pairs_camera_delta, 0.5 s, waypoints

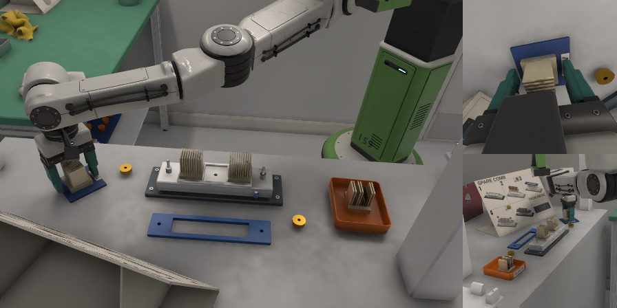R -340 50 818, -4 76 65, 74 -41 53, 70. Base. Camera 608, 4 -76 -65

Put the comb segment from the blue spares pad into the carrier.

position x=+0 y=-1 z=-1 grip=-40
